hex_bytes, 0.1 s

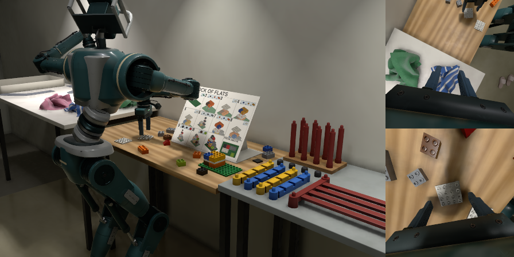R -246 540 1848, 0 100 0, -24 0 -97, 85. L -531 263 2116, 29 94 -18, -54 1 -84, 40. Base. Camera 584, 0 28 96, 100 1 0

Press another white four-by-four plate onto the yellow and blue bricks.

8088048677FE7F380E394800800800800800800A1F800800800
